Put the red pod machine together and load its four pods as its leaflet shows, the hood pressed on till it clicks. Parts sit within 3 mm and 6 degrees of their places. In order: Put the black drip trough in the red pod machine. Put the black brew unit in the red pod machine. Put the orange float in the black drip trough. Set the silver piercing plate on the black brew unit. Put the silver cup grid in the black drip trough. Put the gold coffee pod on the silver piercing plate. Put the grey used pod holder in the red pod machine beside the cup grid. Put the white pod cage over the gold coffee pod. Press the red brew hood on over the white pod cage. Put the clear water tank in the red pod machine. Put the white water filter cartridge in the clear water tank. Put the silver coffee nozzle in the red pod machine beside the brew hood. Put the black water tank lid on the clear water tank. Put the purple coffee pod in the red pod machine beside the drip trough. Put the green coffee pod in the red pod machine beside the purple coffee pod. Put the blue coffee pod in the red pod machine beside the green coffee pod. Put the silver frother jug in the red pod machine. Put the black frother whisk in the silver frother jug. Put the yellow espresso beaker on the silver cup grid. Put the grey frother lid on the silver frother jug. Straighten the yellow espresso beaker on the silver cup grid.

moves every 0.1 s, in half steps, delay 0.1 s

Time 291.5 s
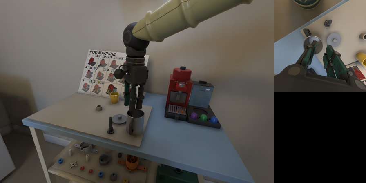C522 R500556355500600500449500586031e576454273

R501522498
R501542498
R500544500
R500534500e504518509
R499518497502498501500
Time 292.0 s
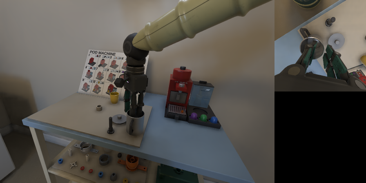C522 R500564355500600500449500586031e576456275

hold
R500500500500500500500
R497498501500502500476
hold
hold
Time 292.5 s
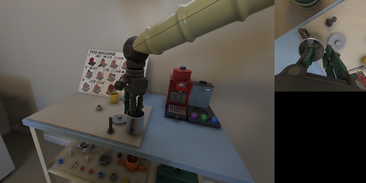C522 R500565355500600500449500586019e577458276

hold
R500500500
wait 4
R501500498
hold
hold
hold
R504484500500498500500
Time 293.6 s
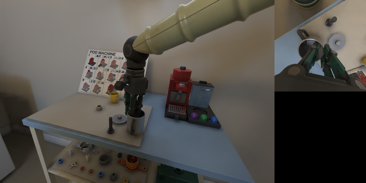C522 R500565355500600501449499586015e577457276

R512468500500494500500
R535466499500482500500
R562474500498468499500e537514461
R586482502498460499500e549526452
R598484504498454499500e549526449
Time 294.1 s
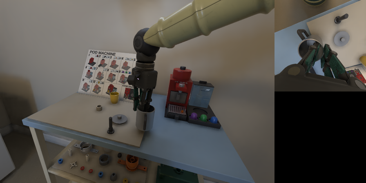C522 R511559355500600500434500576015e582457269

R602480506498450499500e546528450
R600480509500450500500e539526455
R599482516501450498500e533526461
R600482521499452497500
R598482525499452497500
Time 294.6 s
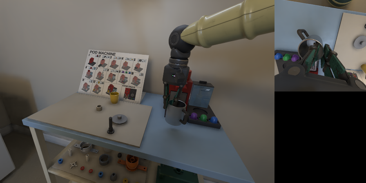C522 R539555358499600500407499537015e594466256

R595482530501450498500e515520485
R593486538501450498500e509524500
R591492546499450497500e501518510
R585496556499450497500e494516524
R578498561501450498500e489518537
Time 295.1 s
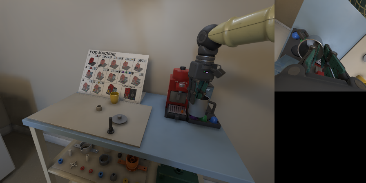C522 R566552368499600499401499490015e598471253

R570504568501452498500e481520547
R559512571502456496500e476522555
R539524558502466496500
R521530541502478496500
R507518520504490497500
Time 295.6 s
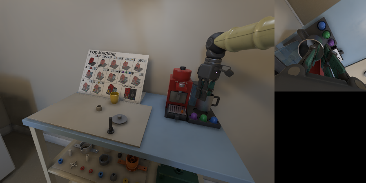C522 R583556384500600499412499452015e593478265

R498502508503496499500
hold
hold
R497498501
hold
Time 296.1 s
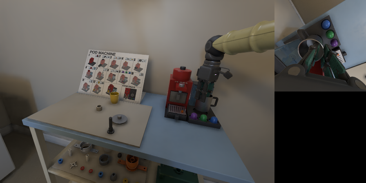C522 R583558386500600500414500449015e592479268

hold
R496496500
hold
hold
hold
R497504501500504500500
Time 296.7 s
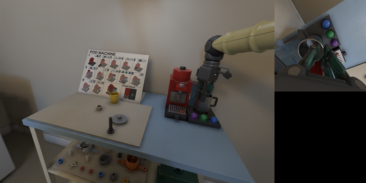C522 R583558386500600500414500449015e592479268

R496512503498508499500
R496516503
R497516501
R498516499
R498514499
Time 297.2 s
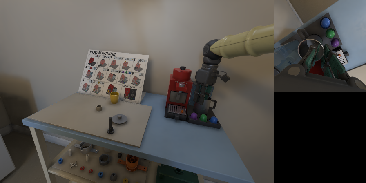C522 R582563387500600499412500452015e591480269

hold
R500500500
hold
hold
R498502499500500500512
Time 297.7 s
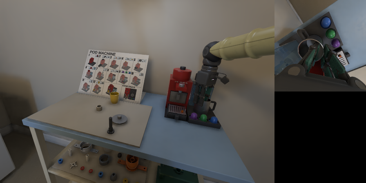C522 R582564387500600499412500452015e591481270

hold
hold
hold
hold
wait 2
R500478500
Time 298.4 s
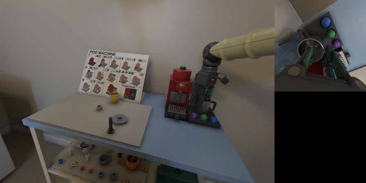C522 R582564387500600499412500452027e591481270

R498456499e500486491
R492448489502504501500e508486482
R484456475504506502500
R470470456510512503500
R452484437515518506500
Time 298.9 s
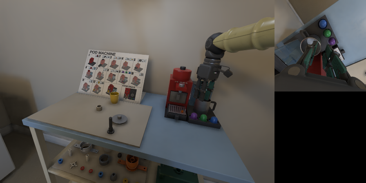C522 R581555384499600501411500455027e593477265

R437492429518522508500e546502409
R426500427518524508500e542510411
R417504431518524508500e534508423
R410502439519524506500e525506438
R404502447519526506500
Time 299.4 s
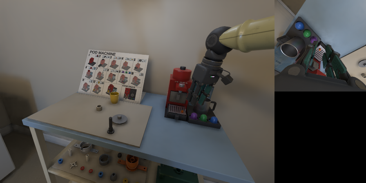C522 R563553366496598519403501474027e604477242

R403504453519526506500
R400502461520524504500
R398502466521524503500e497492501
R396502470522524501500e492492518
R395502474521524500500e483484539
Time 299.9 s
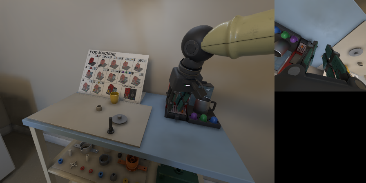C522 R536554353500592539400500498027e606475236

R394502481521524500500e472476560
R392502484522524498500e459474578
R393500487520524497500e449472593
R394502489520524497500e433472609
R395502492521524495500e418474619
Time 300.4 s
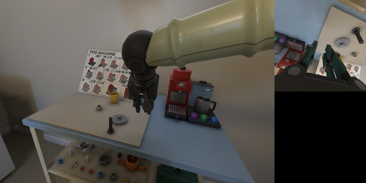C522 R507554348513582555402500522027e596469254

R398502494519524494500e405478623
R413500496516520495500e404482607
R431500496512516495500e419488585
R460500498506510497500
hold
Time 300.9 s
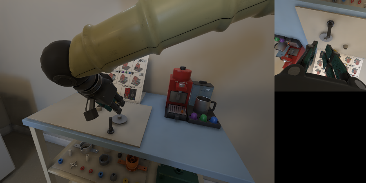C522 R483554346529572564409500541027e573463284

R500500500
hold
hold
R500500500
R503500499
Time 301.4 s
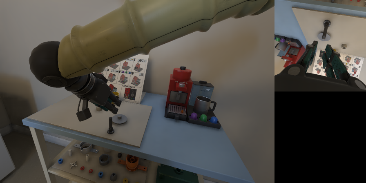C522 R481554346530571564410500543027e570463286

R503502499
hold
hold
hold
R498516499502498501500
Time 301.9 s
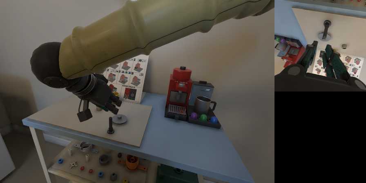C522 R481555346530571564409500543027e570463286

R496532498
R496536498
R497528501
R498514499
hold
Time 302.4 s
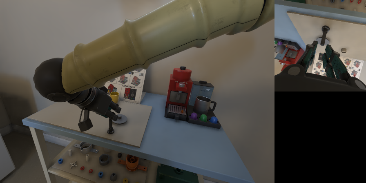C522 R481562346529571565409500542027e569466289

hold
R500500500500500500473
hold
hold
hold
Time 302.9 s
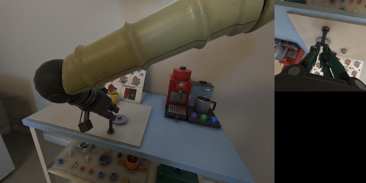C522 R481562346529571565409499542011e570467289

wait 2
R502482501
R510468503
R535468508500498500500e538488457
R563476514501496498500e560500437
R587480521500496500500e571506421
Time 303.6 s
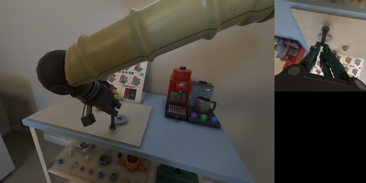C522 R484557347529571565409500541011e573464284

R595478523500496500500e574508411
R597476524500496500500e570510406
R598478525500496500500e562512408
R599478527501496498500e557516413
R596478528501496498500e549518420
